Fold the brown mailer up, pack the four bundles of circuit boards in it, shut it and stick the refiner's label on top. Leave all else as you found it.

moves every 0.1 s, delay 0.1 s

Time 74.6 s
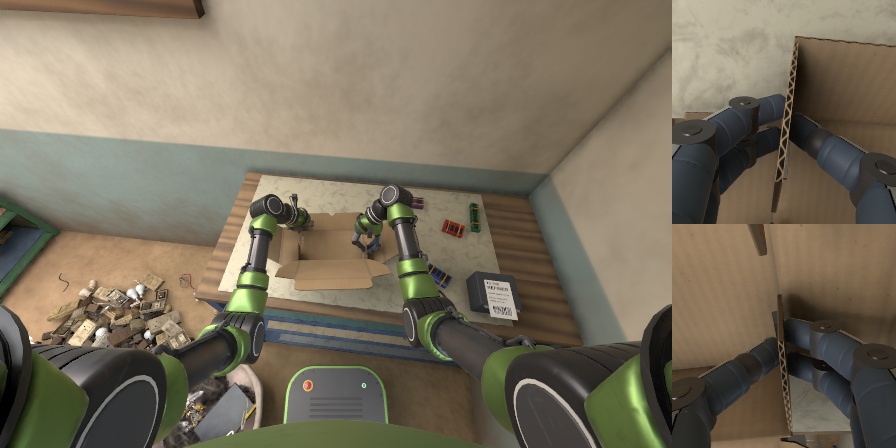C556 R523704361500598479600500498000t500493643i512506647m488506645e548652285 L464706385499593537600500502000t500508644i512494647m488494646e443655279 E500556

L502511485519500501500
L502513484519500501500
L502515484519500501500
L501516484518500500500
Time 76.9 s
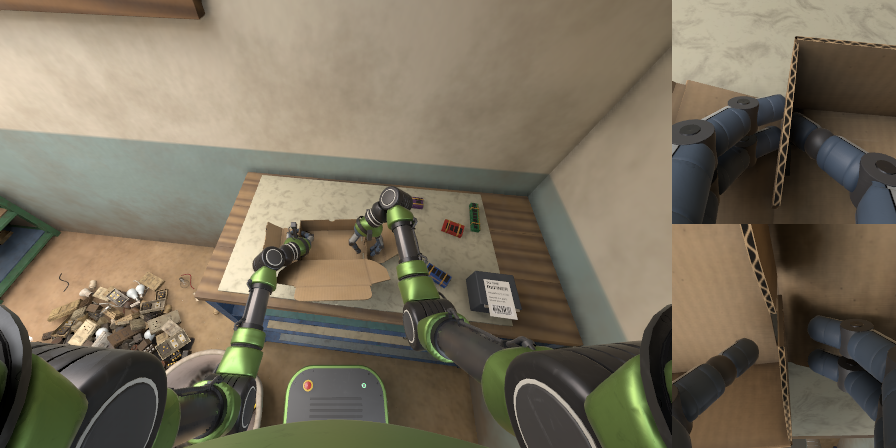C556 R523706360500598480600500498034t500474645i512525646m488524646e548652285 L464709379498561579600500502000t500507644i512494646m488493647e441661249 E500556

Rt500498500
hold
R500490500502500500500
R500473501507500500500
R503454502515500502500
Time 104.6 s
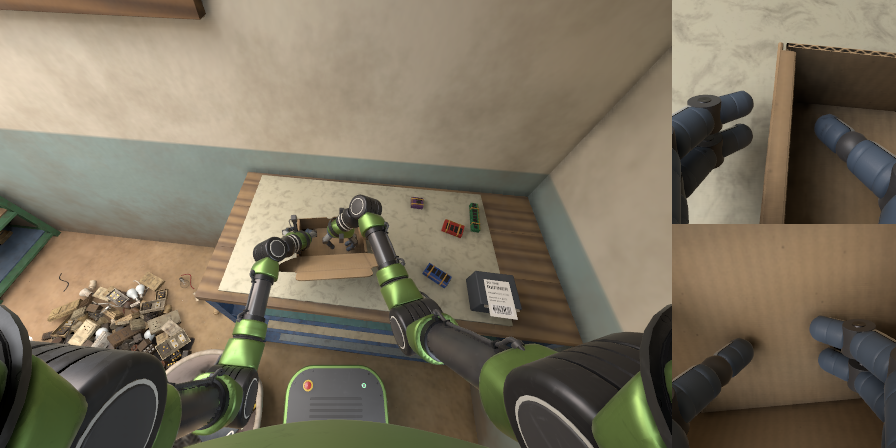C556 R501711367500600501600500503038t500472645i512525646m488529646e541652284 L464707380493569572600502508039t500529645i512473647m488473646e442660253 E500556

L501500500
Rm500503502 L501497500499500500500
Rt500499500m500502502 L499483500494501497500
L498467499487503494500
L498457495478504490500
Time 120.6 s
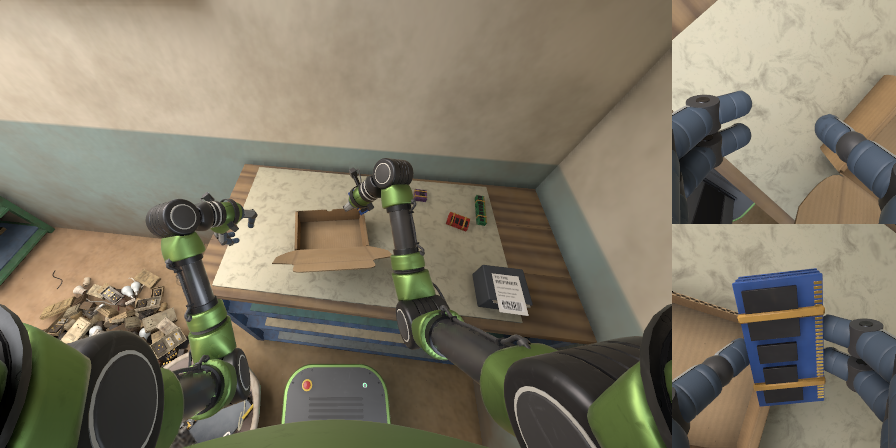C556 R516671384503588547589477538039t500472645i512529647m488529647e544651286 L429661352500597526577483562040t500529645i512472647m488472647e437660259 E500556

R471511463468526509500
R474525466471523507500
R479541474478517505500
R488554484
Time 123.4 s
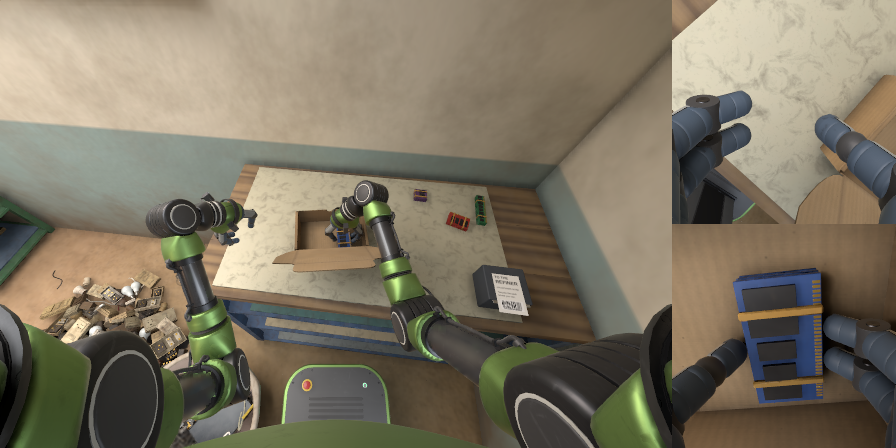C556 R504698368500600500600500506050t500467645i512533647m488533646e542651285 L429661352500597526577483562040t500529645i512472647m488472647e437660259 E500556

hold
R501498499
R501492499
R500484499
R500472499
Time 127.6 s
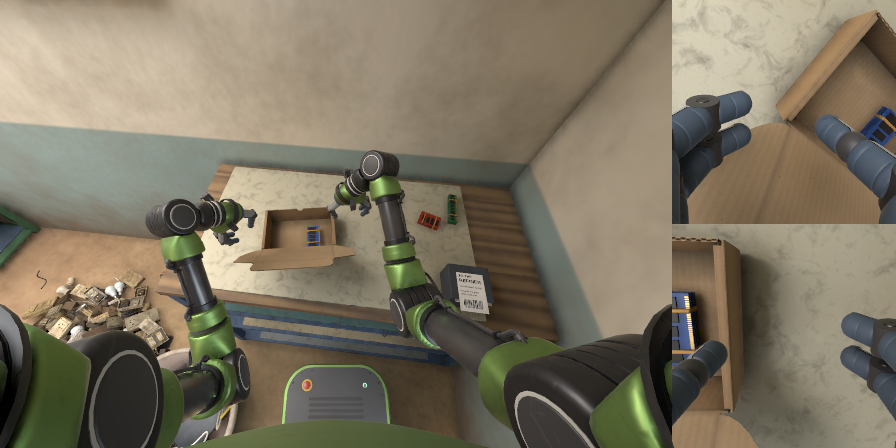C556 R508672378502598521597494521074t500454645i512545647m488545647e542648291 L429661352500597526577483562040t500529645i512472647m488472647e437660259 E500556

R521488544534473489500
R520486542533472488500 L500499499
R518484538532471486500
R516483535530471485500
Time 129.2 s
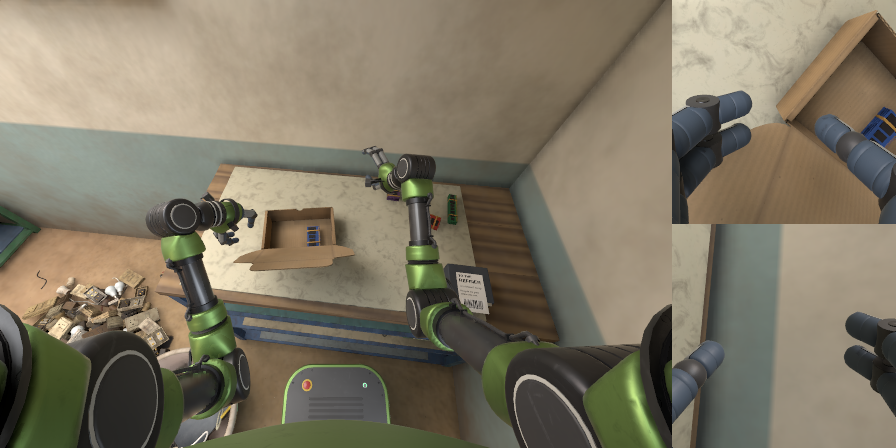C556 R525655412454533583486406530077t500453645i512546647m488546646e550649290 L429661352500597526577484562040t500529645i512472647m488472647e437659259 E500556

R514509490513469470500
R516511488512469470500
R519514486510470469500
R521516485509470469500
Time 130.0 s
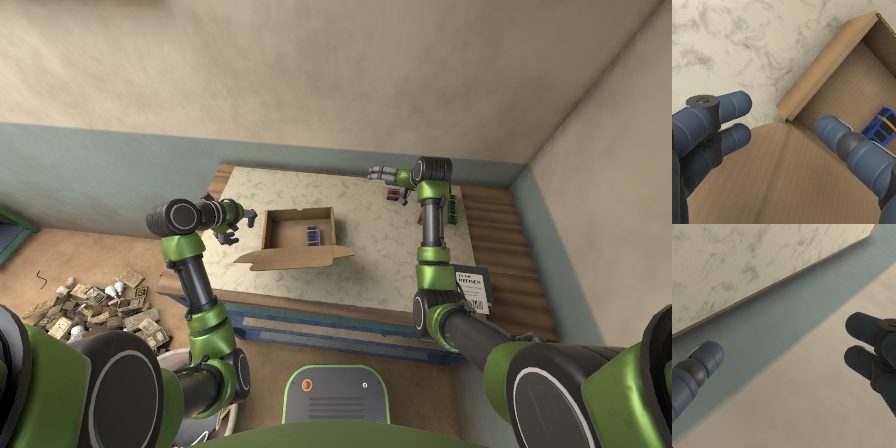C556 R536664404435556551426438475077t500453645i512546647m488546646e554650289 L429661352500597526577484562040t500529645i512472647m488472647e437659259 E500556

R540520482501471466500
R544520481500472466500
R548518481499472465500
R551517481497472465500
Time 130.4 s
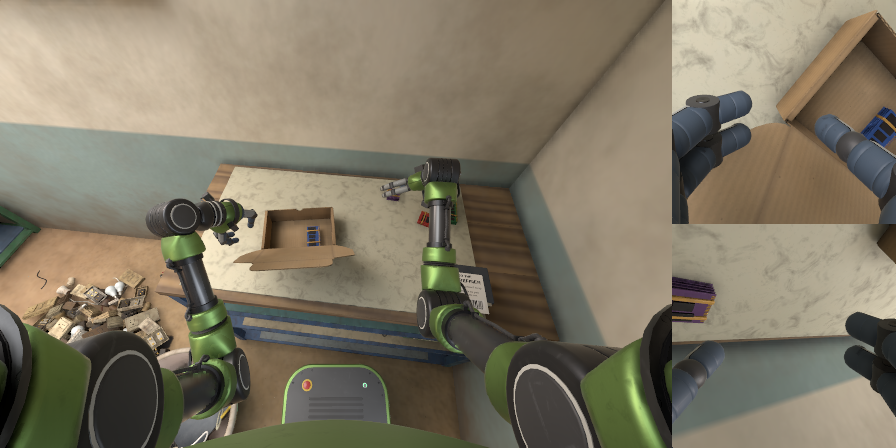C556 R549672398447578533421468448077t500453645i512546647m488546646e556650289 L429661352500597526577484562040t500529645i512472647m488472647e437659259 E500556

R554513482496473465500
R555511483494474466500
R553509484494476468500
R548508486494479471500
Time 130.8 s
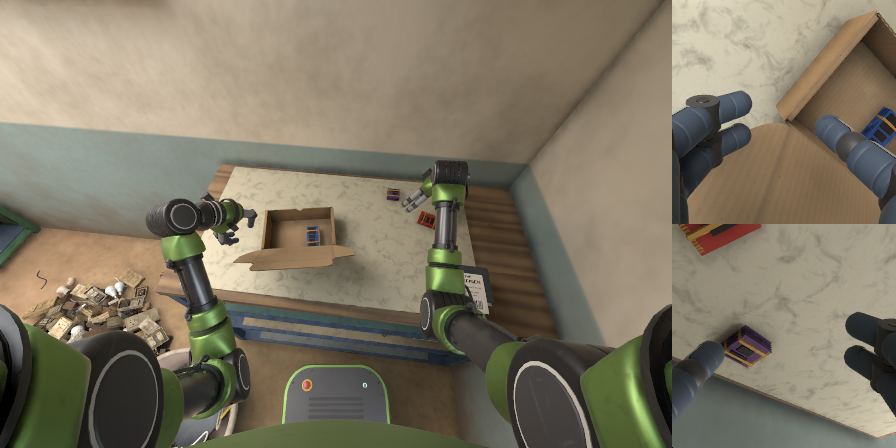C556 R566677392473595517433495426077t500453645i512546647m488546646e558650288 L429661352500597526577484562040t500529645i512472647m488472647e437659259 E500556

R539512489495483477500
R529517492495488483500
R517515495497493490500
hold
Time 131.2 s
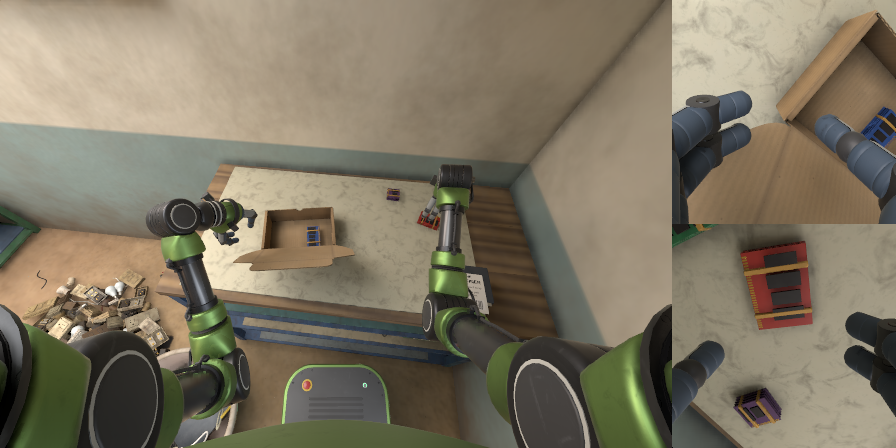C556 R581681388498600508451506413077t500453645i512546647m488546646e559651287 L429661352500597526577484562040t500529645i512472647m488472647e437659259 E500556

R503502498500499498500
hold
hold
hold
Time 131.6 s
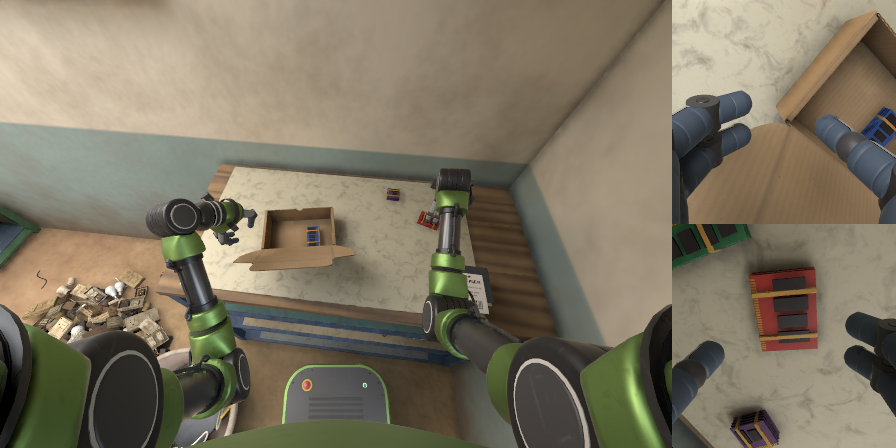C556 R583684388503600506454507412077t500453645i512546647m488546646e559651286 L429661352500597526577484562040t500529645i512472647m488472647e437659259 E500556

hold
hold
R498500499
L499499499
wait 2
R500499499
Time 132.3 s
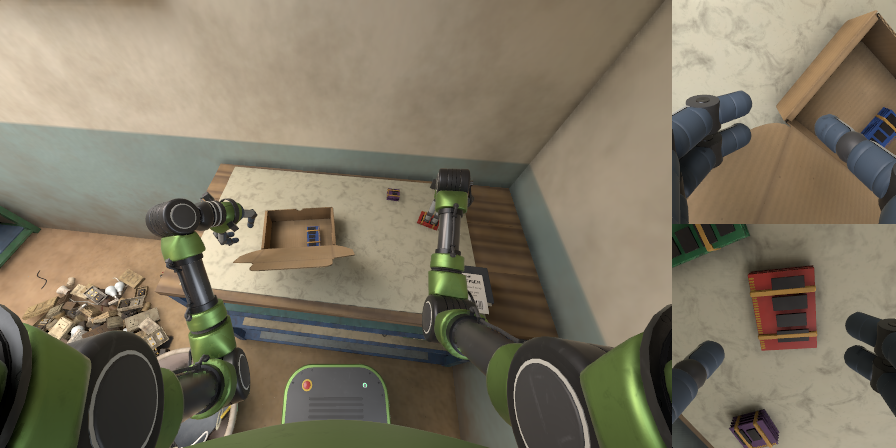C556 R583684388503600506454507412077t500453645i512546647m488546646e558651286 L429661352500597526577484562040t500529645i512472647m488472647e437659259 E500556

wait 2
R501513499500499500500
R502527499
R502537499
R501535499
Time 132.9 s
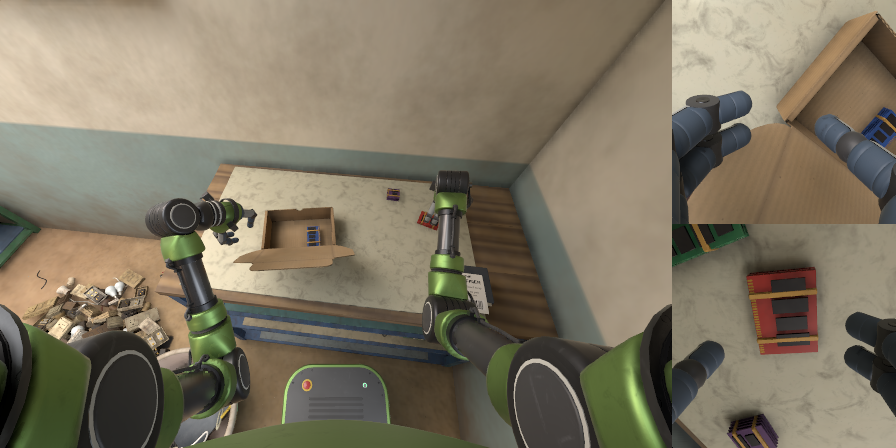C556 R583687388503600506454507411077t500453645i512546647m488546646e559651285 L429661352500597526577484562040t500529645i512472647m488472647e437659259 E500556

R501527499
R500519499
R500511499
hold
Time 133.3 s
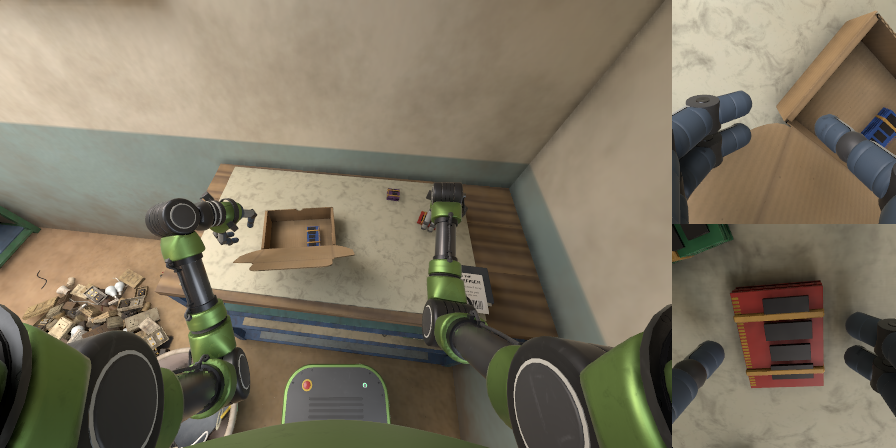C556 R583697388503600506454507411077t500453645i512546647m488546646e558652284 L429661352500597526577484562040t500529645i512472647m488472647e437659259 E500556

R500501499
hold
hold
Rt500505500i500495500m500495500
hold
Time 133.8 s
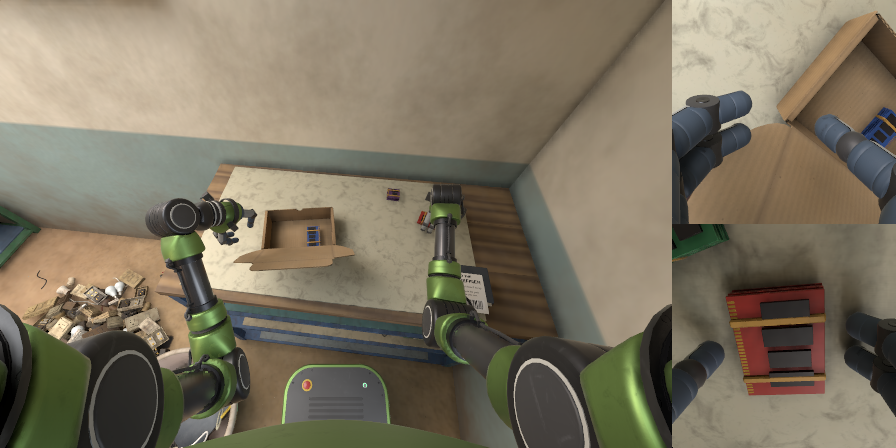C556 R583699388503600506454507411077t500453645i512546646m488546646e558652284 L429661352500597526577484562040t500529645i512472647m488472647e437659260 E500556

Rt500505500i500495500m500495500
Rt500505500i500495500m500495500
Rt500505500i500495500m500495500
Rt500505500i500495500m500495500
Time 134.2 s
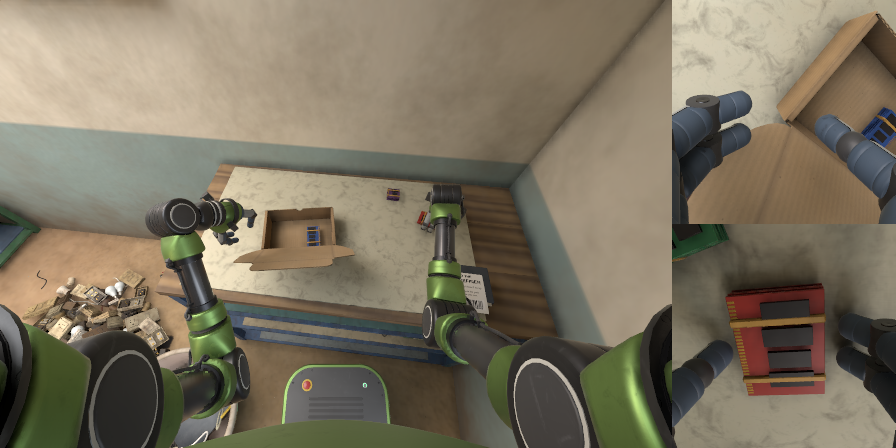C556 R583699388503600506454507411064t500459645i512541646m488540646e558652284 L429661352500597526577484562040t500529645i512472647m488472647e437659259 E500556

Rt500505500i500495500m500495500
Rt500505500i500495500m500495500
Rt500505500i500495500m500495500
Rt500505500i500495500m500495500
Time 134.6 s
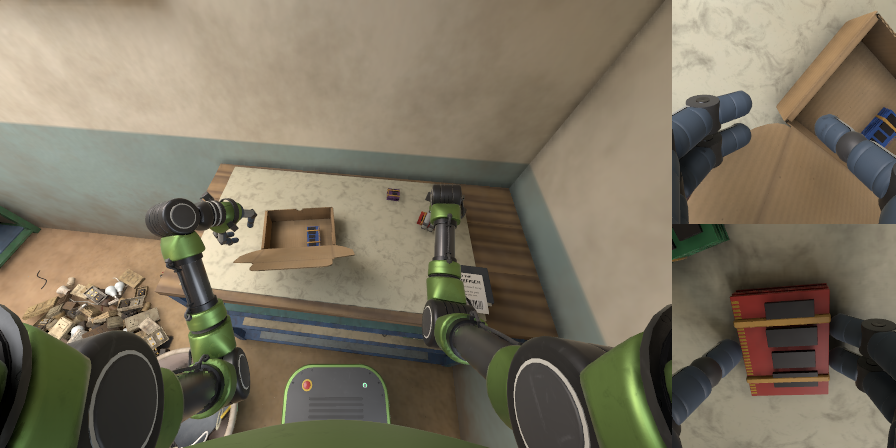C556 R583699388503600506454507411053t500465646i512535646m488535647e558652284 L429661352500597526577484562040t500529645i512472647m488472647e437659259 E500556

Rt500501500i500499500m500499500
Rt500507498i500495499m500495499
Rt500514496i500491498m500490498
Rt500518496i500487498m500487498
R500489499t500516497
R500471500i500486497m500486497
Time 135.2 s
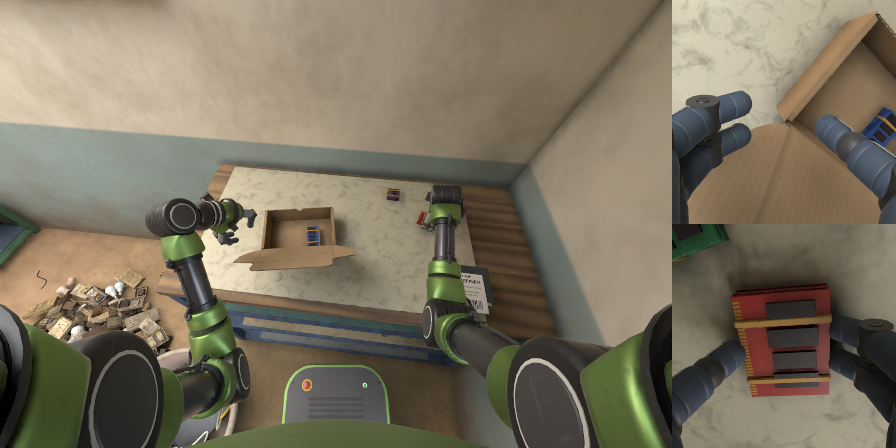C556 R583699388503600506454507411050t500467645i512534646m488534646e558652284 L429661352500597526577484562040t500529645i512472647m488472647e437659259 E500556

R495451502501502502500
R485438504502504507500
R468443509505509515500
R448460515507516524500
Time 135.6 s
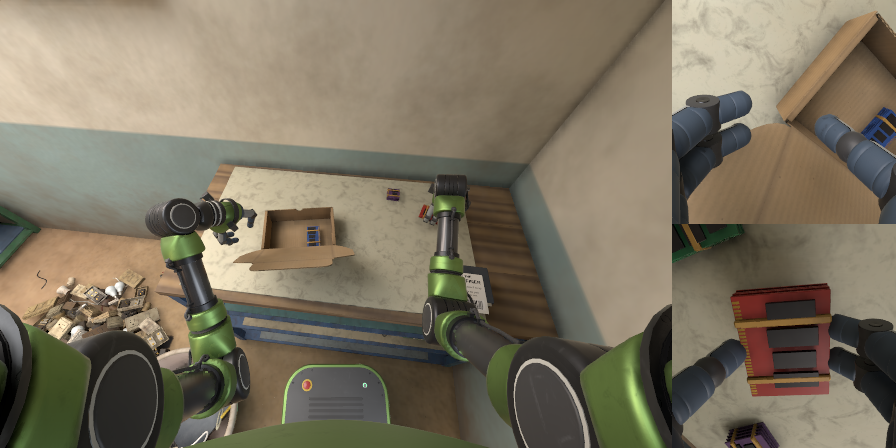C556 R582687388501600507453507412050t500467645i512534646m488534646e558651286 L429661352500597526577484562040t500529645i512472647m488472647e437659259 E500556

R434476520508521531500
R426485523507524536500
R426486523506525538500
R428484523505526538500
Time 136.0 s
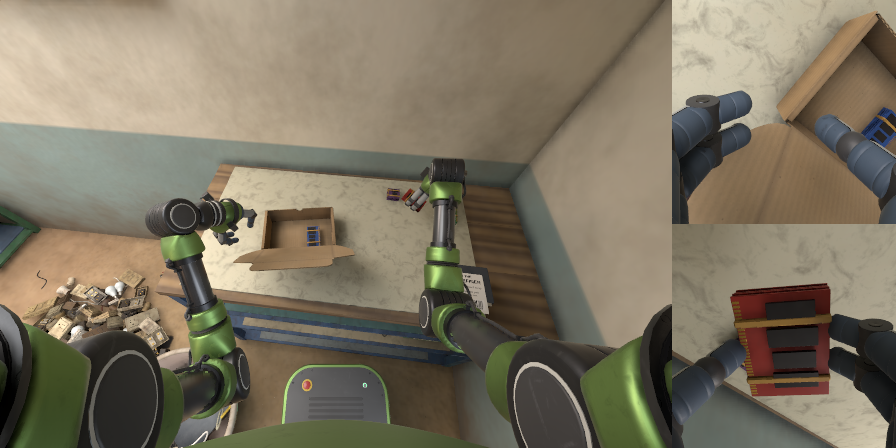C556 R563676395473595518435496424050t500467645i512534646m488534646e556650289 L429661352500597526577484562040t500529645i512472647m488472647e437659259 E500556

R431481522503526538500
R434479521502527538500
R438477520500527537500
R442476519498528537500
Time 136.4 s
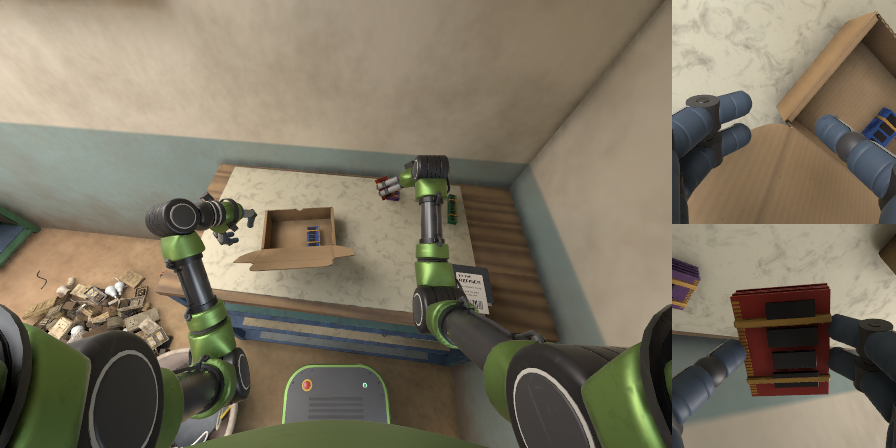C556 R539670403444575535423469445050t500467645i512534646m488534646e553649291 L429661352500597526577484562040t500529645i512472647m488472647e437659259 E500556

R447476518496528537500
R451477517494528537500
R455478516492528536500
R459480515490528535500
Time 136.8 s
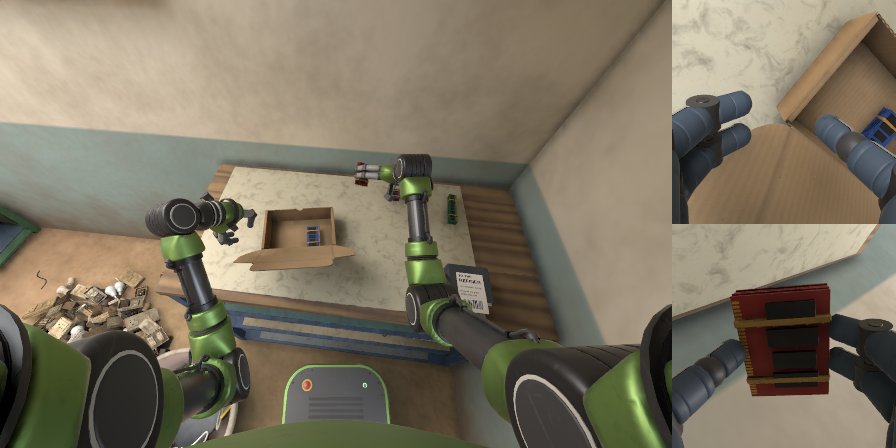C556 R520662410432551553429436470050t500467645i512534646m488534646e549648292 L429661352500597526577484562040t500529645i512472647m488472647e437659259 E500556

R462482513489528534500
R466485511487529534500
R469488509485529533500
R471492506483529532500
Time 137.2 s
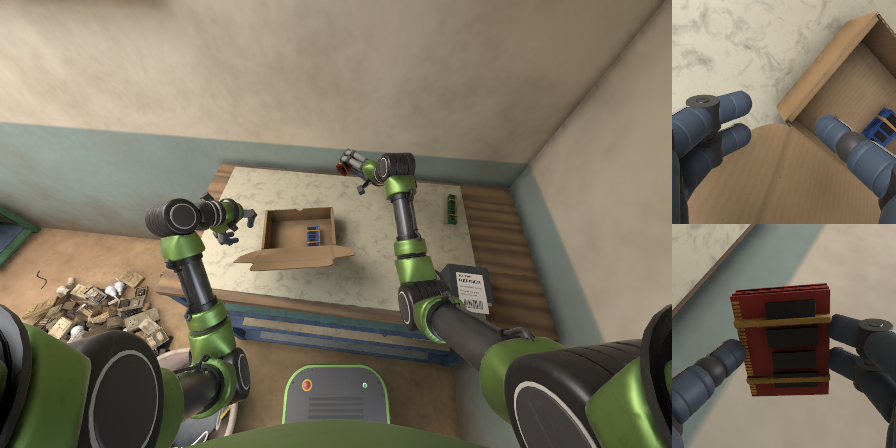C556 R507656415436531570455411498050t500467645i512534646m488534646e545647294 L429661352500597526577484562040t500529645i512472647m488472647e437659259 E500556

R473496504482529531500
R475500501481528530500
R475503498479528529500
R476507494477528528500
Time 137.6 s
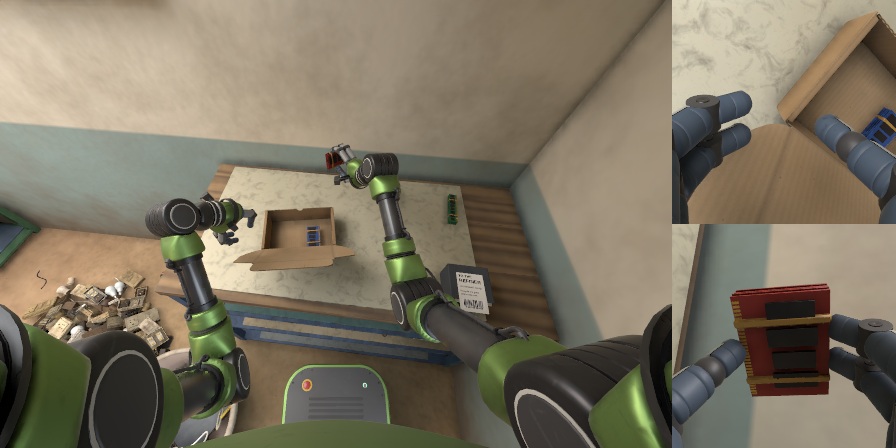C556 R498654418451526583493404526050t500467645i512534646m488534646e541646294 L429661352500597526577484562040t500529645i512472647m488472647e437659259 E500556

R476511490475528526500
R476514486474528525500
R476517482473528524500
R475519477472528523500
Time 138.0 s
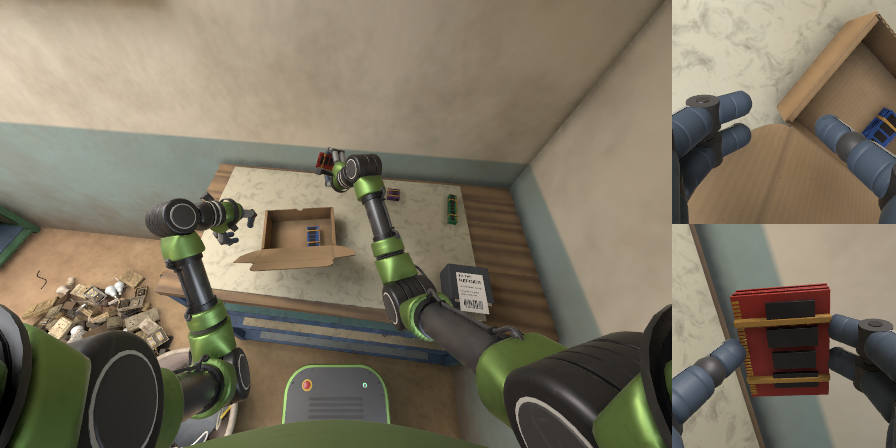C556 R490658416469537588533418546050t500467645i512534646m488534646e537645295 L429661352500597526577484562040t500529645i512472647m488472647e437659259 E500556

R474520472470528521500
R473521468469528519500
R471521463468527518500
R470521458467527517500
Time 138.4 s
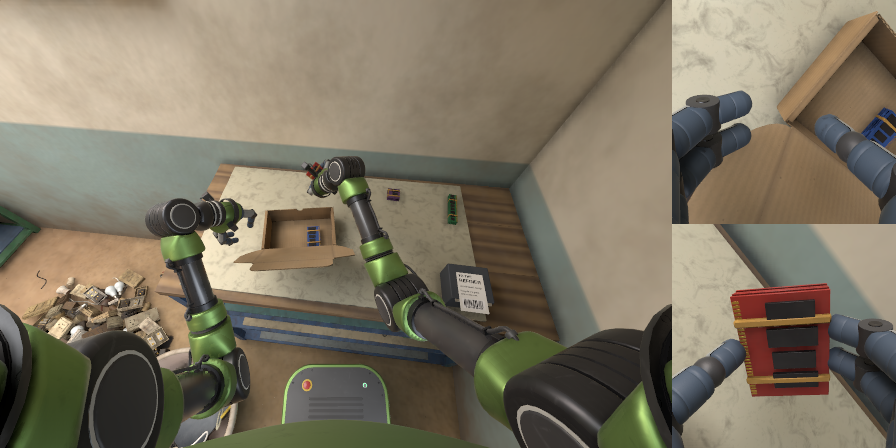C556 R482665408485559579566447552050t500467645i512534646m488534646e532644295 L429661352500597526577484562040t500529645i512472647m488472647e437659259 E500556

R469520453466527515500
R468518448464526513500
R466515444464526511500
R465512441463526510500
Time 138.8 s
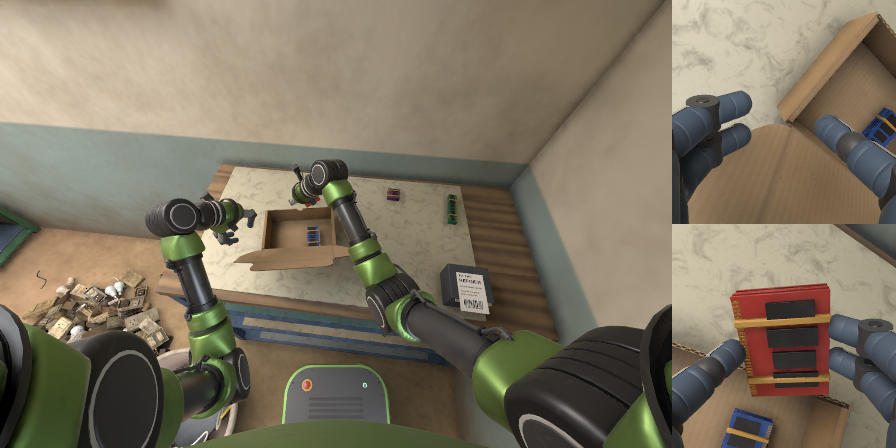C556 R472673393493583555588479543050t500467645i512534646m488534646e528643294 L429661352500597526577484562040t500529645i512472647m488472647e437659259 E500556

R464511438463525509500
R465513436462524507500
R471524445468520505500
R480540462478513503500
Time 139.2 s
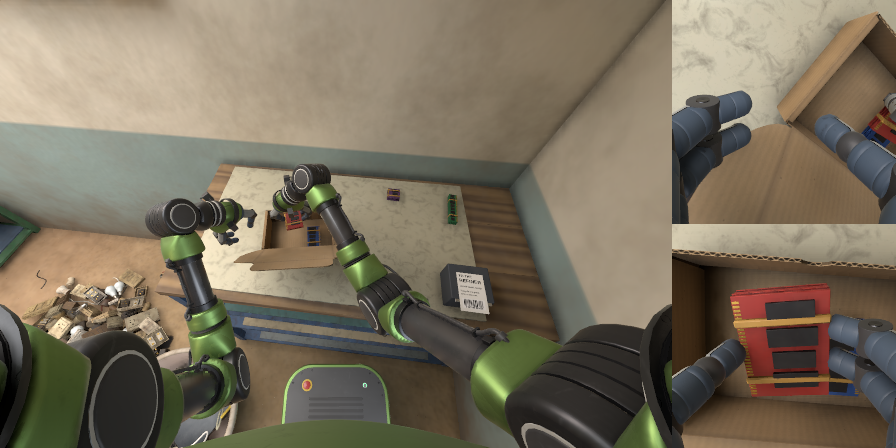C556 R460678373494598519598502519050t500467645i512534646m488534646e524643293 L429661352500597526577484562040t500529645i512472647m488472647e437659259 E500556

R491551480488507501500
R498551492
R501538497
R502522498
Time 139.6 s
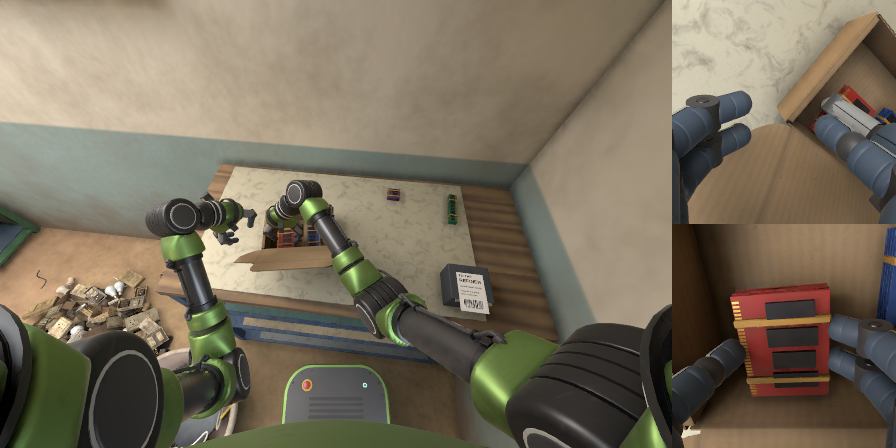C556 R454692363493600499600507506050t500467645i512534646m488534646e522643292 L429661352500597526577484562040t500529645i512472647m488472647e437659259 E500556

hold
R501502499
hold
hold
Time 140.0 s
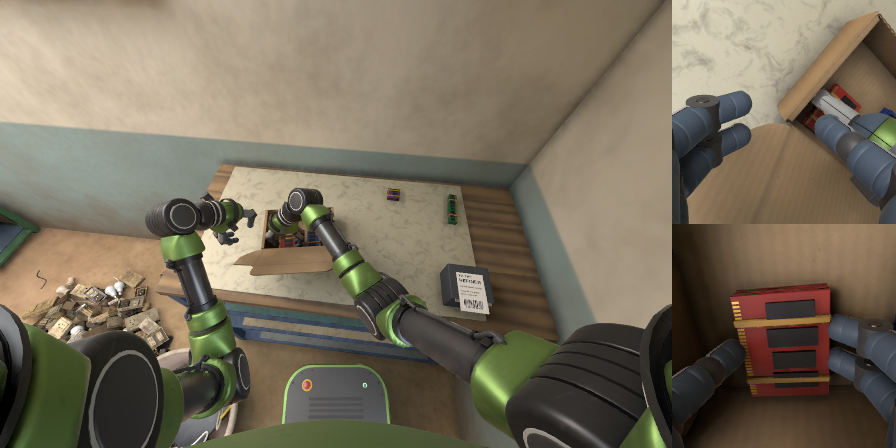C556 R455698363493600499600507506050t500467645i512534646m488534646e523643291 L429661352500597526577484562040t500529645i512472647m488472647e437659259 E500556

Rt500512497i500490498m500490498
Rt500504500i500497500m500496500
Rt500499500i500501500m500501500 L502499499
Rt500498500i500502500m500502500
Rt500497500i500503500m500503500
Rt500496500i500504500m500504500
Rt500494500i500504500m500504500
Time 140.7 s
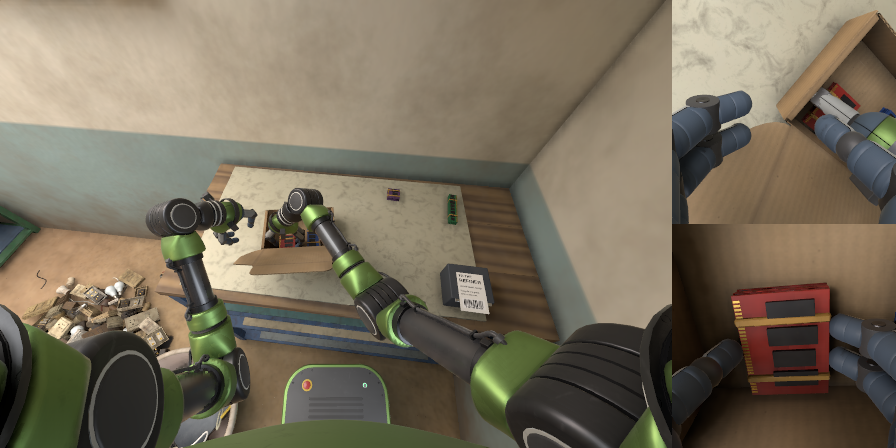C556 R455698363493600499600507506055t500464645i512536646m488536647e523643291 L429661352500597526577484562040t500529645i512472647m488472647e437659259 E500556

Rt500494500
Rt500495500i500501500m500501500
hold
R501498499t500498500
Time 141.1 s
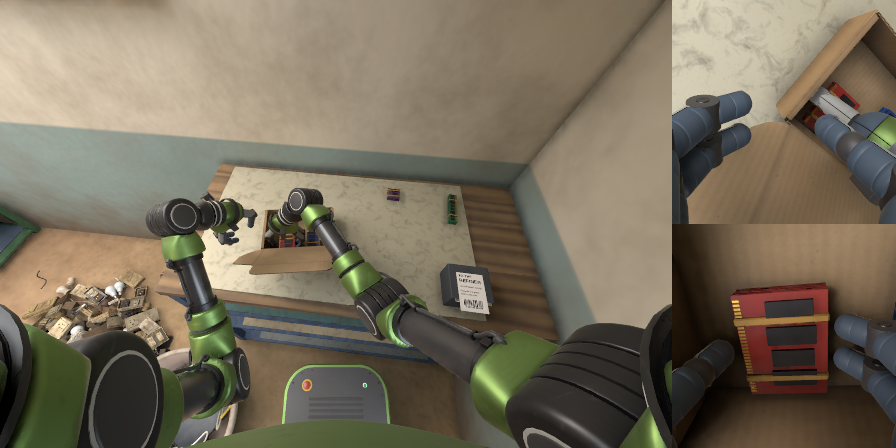C556 R455698363493600499600507506065t500458645i512540646m488540647e523643291 L429661352500597526577484562040t500529645i512472647m488472647e437659259 E500556

R501492499
R501483499
R500469499t500501500
R502458501t500502500
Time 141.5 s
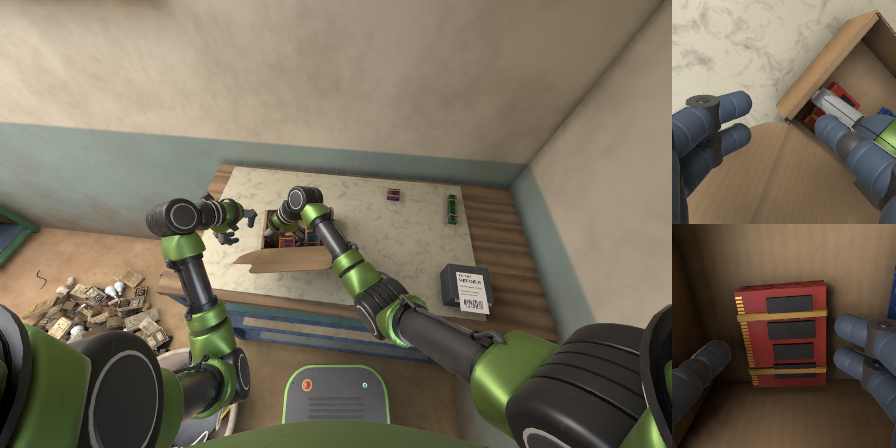C556 R455695363493600499600507506066t500457645i512540646m488540647e523643291 L429661352500597526577484562040t500529645i512472647m488472647e437659259 E500556

R510451510501502500500
R521452522501505500500
R536466536502508501500t500501500
R548482547502510501500
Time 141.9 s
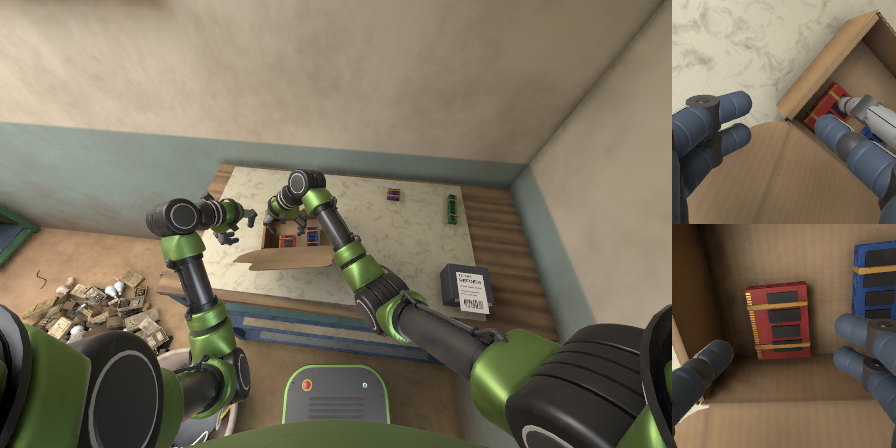C556 R458680367493600501600507503064t500458645i512540646m488540647e523642293 L429661352500597526577484562040t500529645i512472647m488472647e437659260 E500556

R558494553503511500500
R562499554503511500500
R566500551503511500500
R568500548503512500500
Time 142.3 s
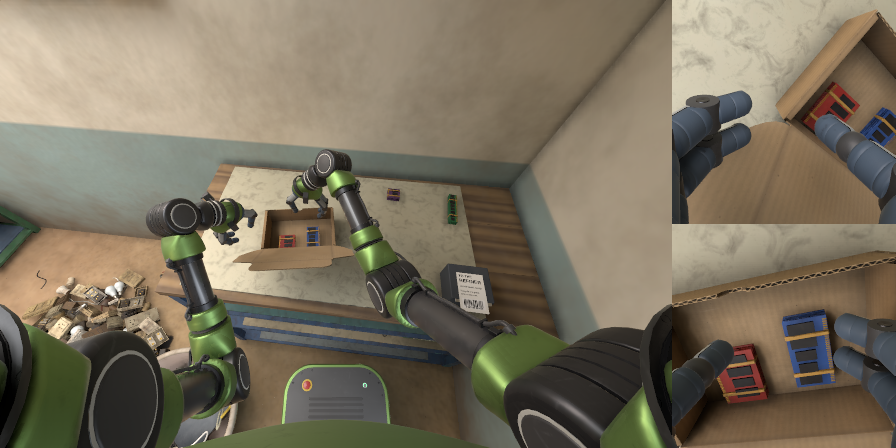C556 R476678384493600504599508492064t500459645i512540646m488540647e528639300 L429661352500597526577484562040t500529645i512472647m488472647e437659259 E500556

R570500544503512499500
R572501542503512499500
R574500539504511499500
R576501535503511499500
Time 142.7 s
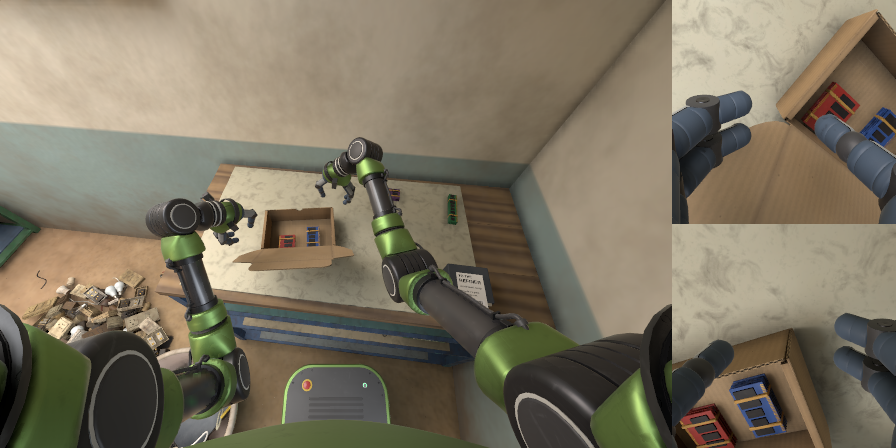C556 R499678399494599508597508479064t500459645i512540646m488540647e537637307 L429661352500597526577484562040t500529645i512472647m488472647e437659259 E500556

R577500532504511499500
R578499529503511498500
R579500525503511498500
R578499521503511498500
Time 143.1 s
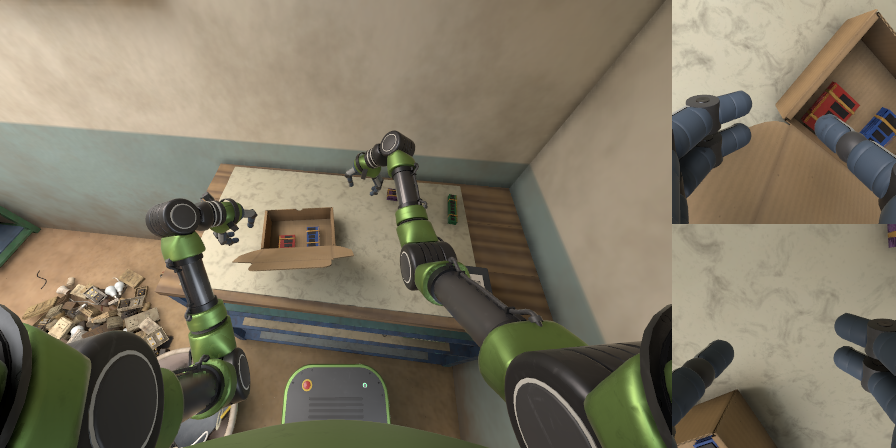C556 R524678410496599512594508467064t500459645i512540646m488540647e546634311 L429661352500597526577484562040t500529645i512472647m488472647e437659259 E500556

R572501517503510499500
R564503512502509499500
R549510508502507499500
R534515504501505499500
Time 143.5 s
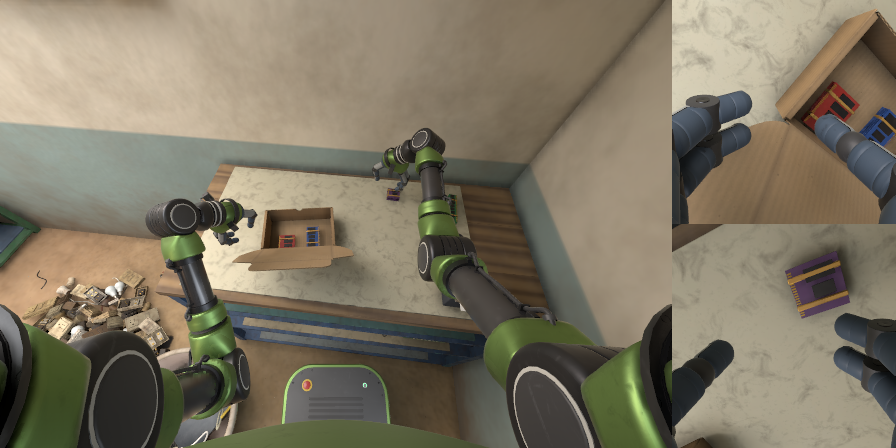C556 R547679416499599515590508457064t500459645i512540646m488540647e556631313 L429660352500597526577484562040t500529645i512472647m488472647e437659259 E500556

R518514501501503499500
R508508500
hold
hold
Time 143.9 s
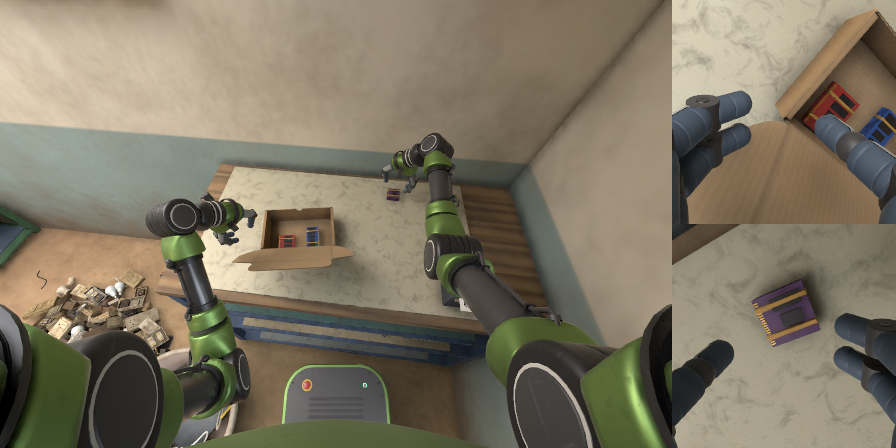C556 R554683417500599516588507454064t500459645i512540646m488540647e559630314 L429661352500597526577484562040t500529645i512472647m488472647e437659259 E500556

hold
R501503501502491499500t500497500i500503500m500503500
R501507502504483499500
R501511502505476498500i500503500m500503500
R501514501505475498500
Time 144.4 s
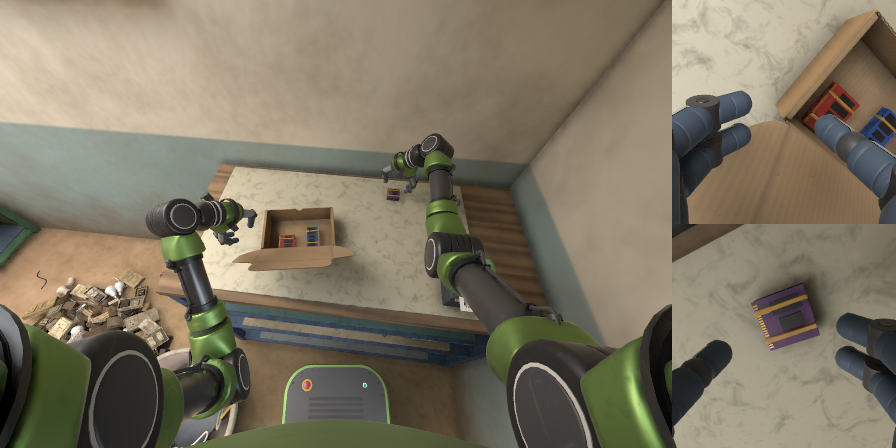C556 R554684418500599517592507461067t500457645i512541646m488541647e560629315 L429660352500597526577484562040t500529645i512472647m488472647e437659259 E500556

R500517499504482499500
R500519498
R500521498501496500500
R500522498
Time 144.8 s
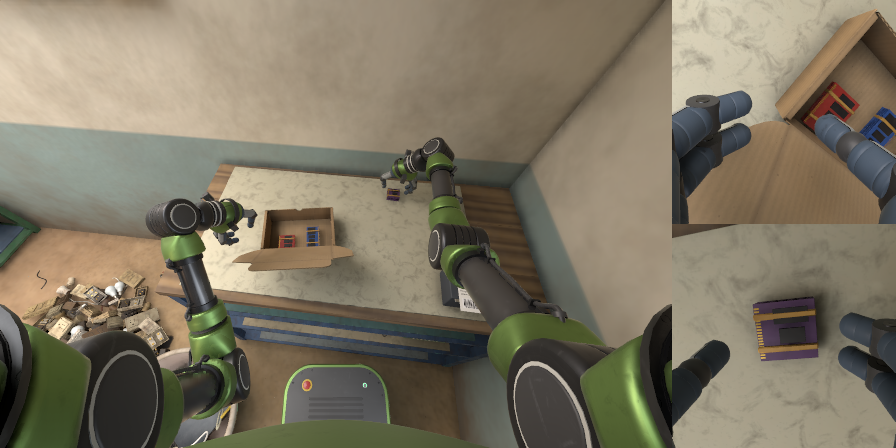C556 R554690418497598521598507482069t500456645i512543646m488543647e561626317 L429661352500597526577484562040t500529645i512472647m488472647e437659259 E500556

R500520499
R500516499
R500509499
hold
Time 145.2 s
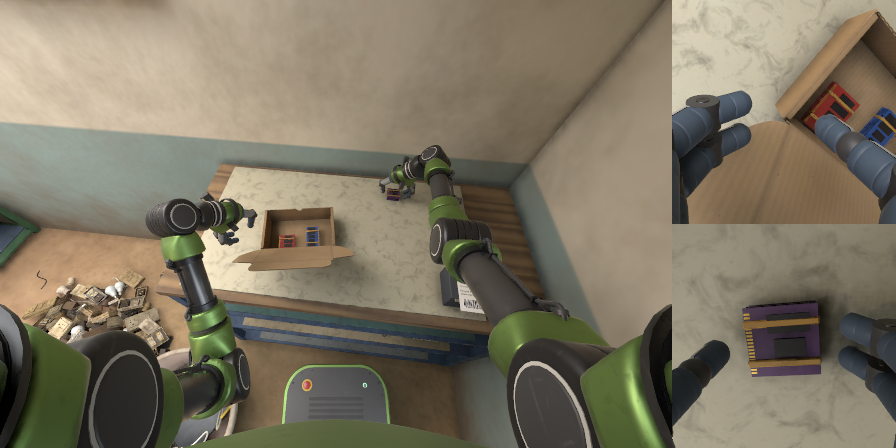C556 R554697418496598522598507483069t500456645i512543646m488543647e562623320 L429660352500597526577484562040t500529645i512472647m488472647e437659259 E500556

hold
hold
hold
R500500498t500505500i500495500m500495500
hold
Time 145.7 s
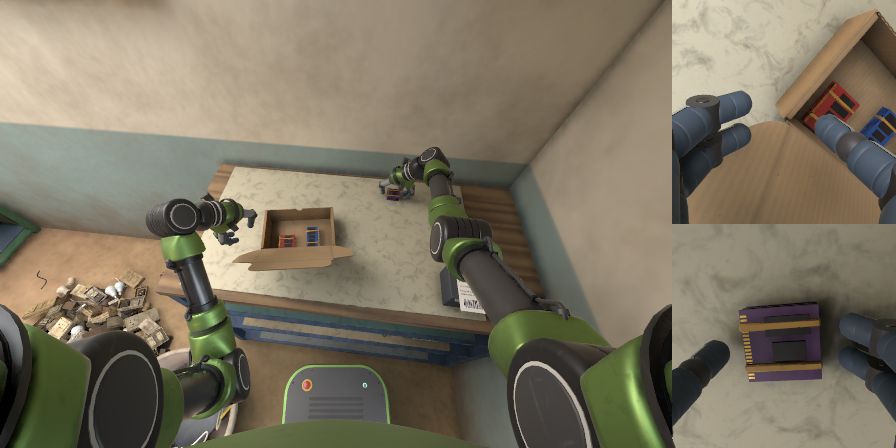C556 R554698418497598521598507483069t500456645i512543646m488542646e562623320 L429661352500597526577484562040t500529645i512472647m488472647e437659259 E500556

Rt500505500i500495500m500495500
Rt500505500i500495500m500495500
Rt500505500i500495500m500495500
Rt500505500i500495500m500495500
